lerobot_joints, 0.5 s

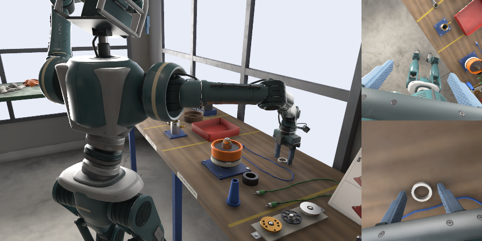R joints 90 65 -122 61 -73 63 -147, 461 -562 16, 1 0 -100, -67 -74 -1, 62. L joints 158 16 -129 71 -28 105 -140, 397 124 530, 0 0 -100, 0 -100 0, 110. Torso joints 441. Base. Camera -654 -576 568, 85 39 -35, 41 -91 0
{"right_j1.pos": 90.2, "right_j2.pos": 65.1, "right_j3.pos": -121.8, "right_j4.pos": 60.5, "right_j5.pos": -72.8, "right_j6.pos": 62.6, "right_j7.pos": -146.8, "right_grip.pos": 57, "left_j1.pos": 158.4, "left_j2.pos": 16.1, "left_j3.pos": -128.7, "left_j4.pos": 71.0, "left_j5.pos": -27.7, "left_j6.pos": 105.3, "left_j7.pos": -140.1, "left_grip.pos": 100, "t1.pos": 440.6, "forward.pos": 0.0, "left.pos": 0.0, "turn_left.pos": 0.0}

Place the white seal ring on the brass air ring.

{"right_j1.pos": 90.3, "right_j2.pos": 64.8, "right_j3.pos": -122.0, "right_j4.pos": 60.5, "right_j5.pos": -73.2, "right_j6.pos": 62.9, "right_j7.pos": -146.4, "right_grip.pos": 31, "left_j1.pos": 158.4, "left_j2.pos": 16.1, "left_j3.pos": -128.7, "left_j4.pos": 71.0, "left_j5.pos": -27.7, "left_j6.pos": 105.3, "left_j7.pos": -140.1, "left_grip.pos": 100, "t1.pos": 440.6, "forward.pos": -0.2, "left.pos": 0.0, "turn_left.pos": 0.0}
